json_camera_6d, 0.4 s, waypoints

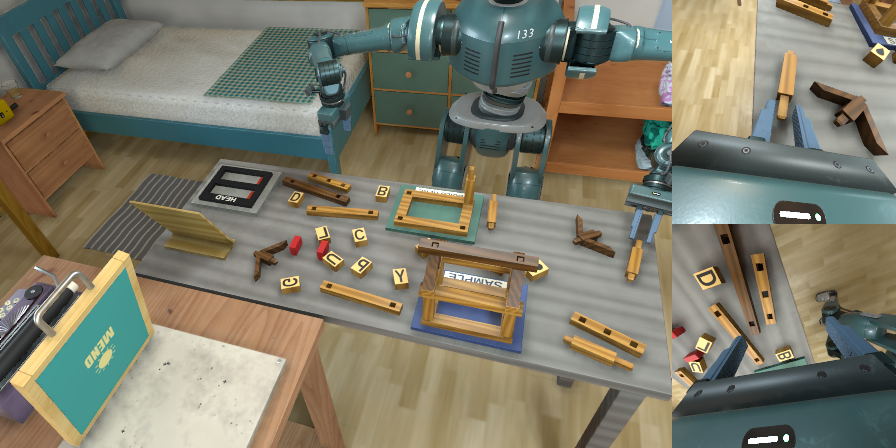R 6 -250 1437, 12 70 71, 45 -67 59, 110. L 755 31 1220, -34 94 -5, -85 -29 44, 26. Base. Camera 1001, -12 -70 -70
{"right": {"position": [0.006, -0.250, 1.437], "rotation": [-0.887, -0.245, 0.392, 0.446, -0.674, 0.589], "gripper": 0.110}, "left": {"position": [0.755, 0.031, 1.220], "rotation": [-0.395, -0.197, -0.897, -0.852, -0.286, 0.438], "gripper": 0.026}, "base": [0.000, 0.000, 0.000]}

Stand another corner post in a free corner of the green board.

{"right": {"position": [0.006, -0.250, 1.437], "rotation": [-0.887, -0.245, 0.392, 0.446, -0.674, 0.588], "gripper": 0.110}, "left": {"position": [0.748, 0.050, 1.218], "rotation": [-0.389, -0.200, -0.899, -0.853, -0.290, 0.434], "gripper": 0.026}, "base": [0.000, 0.000, 0.000]}
